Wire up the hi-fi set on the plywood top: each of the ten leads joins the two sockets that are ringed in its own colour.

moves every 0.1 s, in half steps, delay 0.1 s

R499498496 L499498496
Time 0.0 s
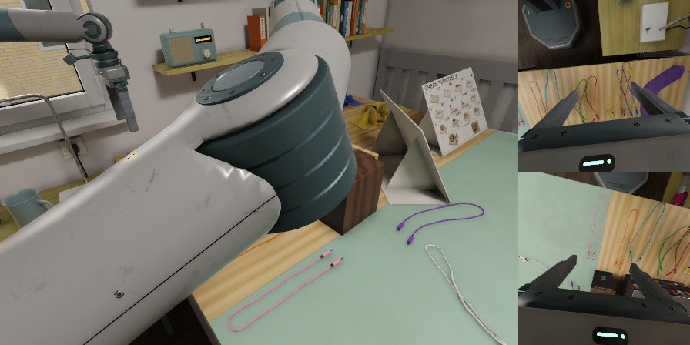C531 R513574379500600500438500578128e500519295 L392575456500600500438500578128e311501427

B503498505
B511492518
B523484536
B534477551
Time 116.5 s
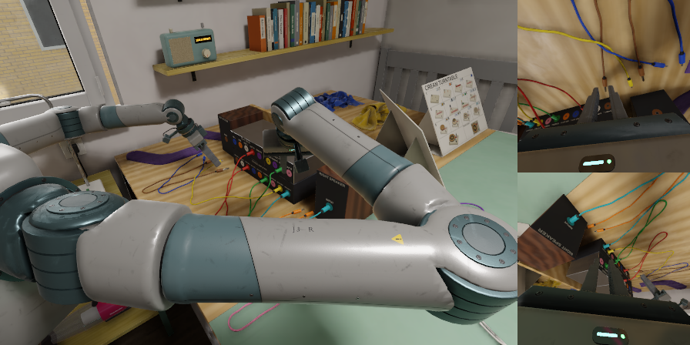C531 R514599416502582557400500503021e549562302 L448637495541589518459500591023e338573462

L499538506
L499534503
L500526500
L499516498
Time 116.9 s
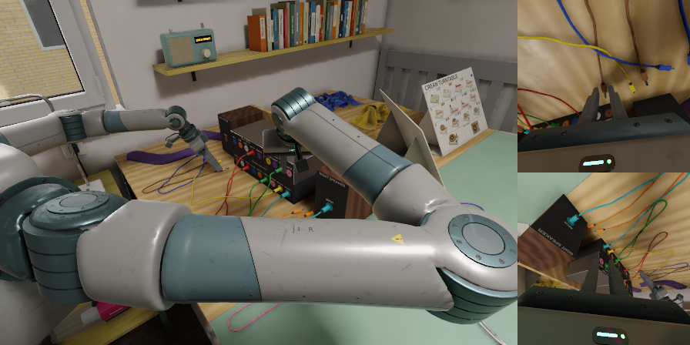C531 R515599416502582557400500503021e549562302 L449643496542589516463500593023e338576462

hold
hold
hold
L497498499502500499477
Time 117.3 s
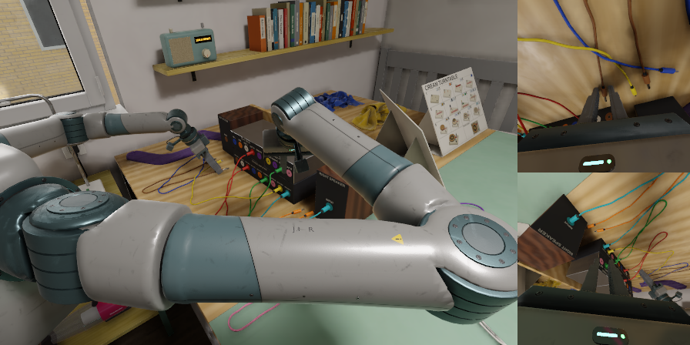C531 R514599416502582557400500503021e549562302 L449646496542589516463500593023e339577462

hold
hold
hold
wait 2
L491484497
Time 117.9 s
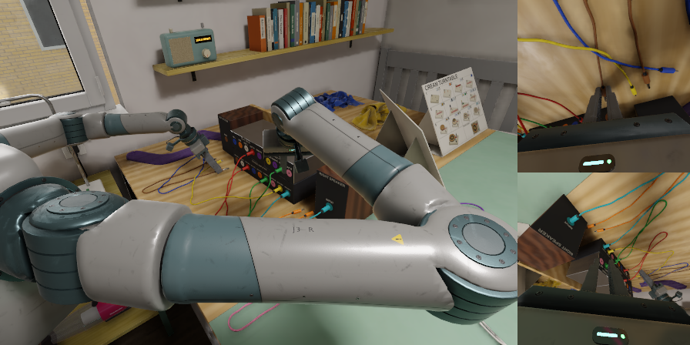C531 R515599416502582557400500503021e549562302 L449646496542589517463500593012e338578462

L486470493500498500500
L486456490500492500500
L495454489500486500500
L511466491500474500500
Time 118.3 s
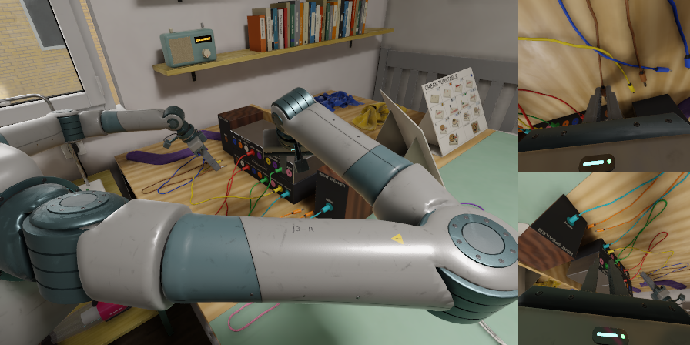C531 R514599416502582557400500503021e549562302 L447641495542589518461500592012e336576462

L526478495500466500500
L533492499498464501500
L537498504500470500500
L533502509500480500500e552498494
